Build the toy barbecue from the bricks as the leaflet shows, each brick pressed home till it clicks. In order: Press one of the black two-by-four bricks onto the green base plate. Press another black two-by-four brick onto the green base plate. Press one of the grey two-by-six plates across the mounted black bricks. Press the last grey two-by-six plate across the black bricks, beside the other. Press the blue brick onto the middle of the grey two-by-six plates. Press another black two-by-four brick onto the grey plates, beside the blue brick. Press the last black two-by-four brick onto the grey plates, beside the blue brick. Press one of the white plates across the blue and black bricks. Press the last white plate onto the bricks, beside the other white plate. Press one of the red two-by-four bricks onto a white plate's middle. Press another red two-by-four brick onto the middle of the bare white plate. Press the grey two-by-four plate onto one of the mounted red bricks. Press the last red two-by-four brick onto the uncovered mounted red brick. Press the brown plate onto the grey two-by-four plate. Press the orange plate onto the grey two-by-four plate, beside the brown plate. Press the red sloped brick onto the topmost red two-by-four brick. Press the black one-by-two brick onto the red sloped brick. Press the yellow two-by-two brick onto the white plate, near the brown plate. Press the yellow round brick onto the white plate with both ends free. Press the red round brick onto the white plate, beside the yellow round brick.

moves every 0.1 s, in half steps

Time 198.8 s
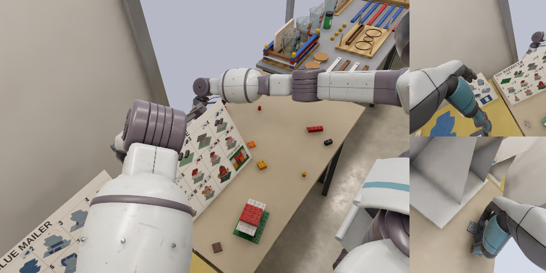C548 R457763487492600505443499418013t524533634i526580635m508554593e569679463 L449638352500600500577500436119t522514652i530370654m506370654e465618225

Rt500501499i500498499m500500498
Rt500502499m500499496
Rt500504499i500497499
Rm500500496
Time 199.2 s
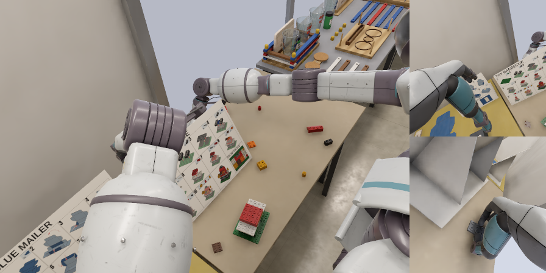C548 R457763487492600505443500418013t524534633i526580635m508554590e569679463 L449638352500600500577500436119t522514652i530370654m506370654e465618225

Rm501500496
Rm501500496
Rm500500496
R500502500
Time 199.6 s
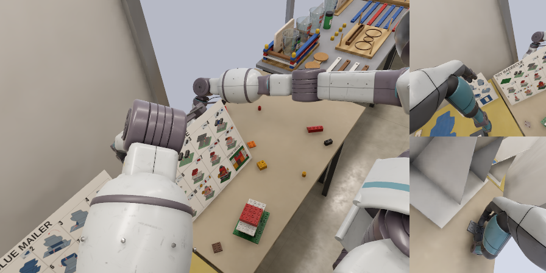C548 R457763487492600505443500418013t524534633i526580635m509554585e569679463 L449638352500600500577500436119t522514652i530370654m506370654e465618225

R500500500m500501497
R500494500
R500478500
R500456500t500503499i501495499
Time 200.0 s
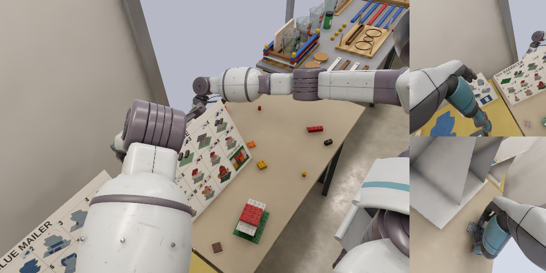C548 R457760487492600505443500418013t524534633i526580635m509555582e570679464 L449638352500600500577500436119t522514652i530370654m506370654e465618225

R500430502t500504499m500500498e526476532
R500412500e528468536
R502400500t500504498m500501497e528464536
R500394500e522464531
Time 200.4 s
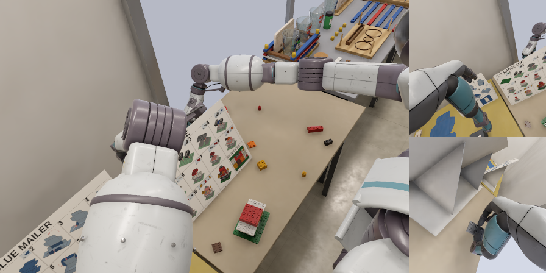C548 R457742487492599506443500418013t524534634i526580636m509556580e576674470 L449637352500600500577500436119t522514652i530370654m506370654e465618225

R500392502e518460529
R500392500e514458527
R500390500
R500390500
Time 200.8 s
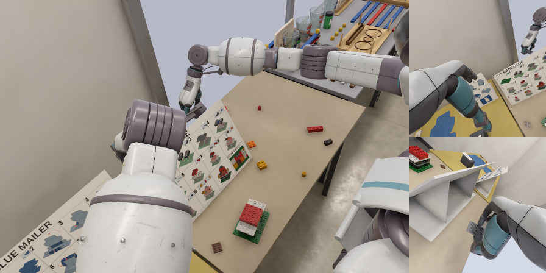C548 R457720487491599506443500418013t524534634i526580636m509556579e579665476 L449638352500600500577500436119t522514652i530370654m506370654e465618225

R500392500
R498390498
R502392496500502500500e505450518
R505394490500504500500e511452521
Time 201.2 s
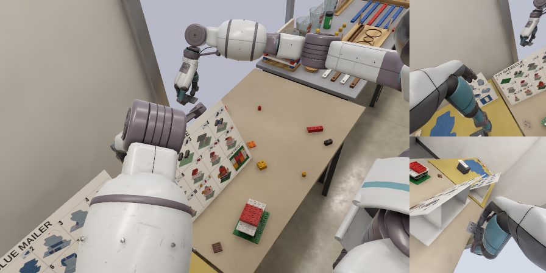C548 R457698486491599506443500418013t524534634i526580636m509556579e580657480 L449638352500600500577500436119t522514652i530370654m506370654e465618225

R514404475500510500500e525464524
R523420455498516498500e539482524
R532440436498526500500e559494526
R539458420498532500500e569502524
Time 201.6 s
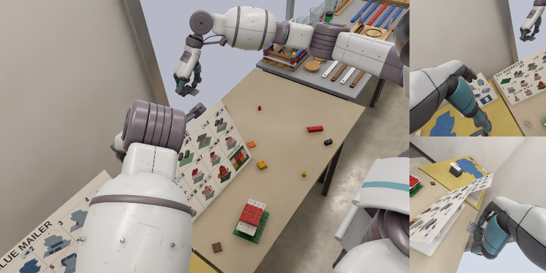C548 R462683477492599507432500427013t524534634i526580636m509556579e587652485 L449638352500600500577500436119t522514652i530370654m506370654e465618225

R546482407498534500500e573512522
R548494403498536500500e569514518
R548500401498538502500e563512514
R548498403498538502500e553508511
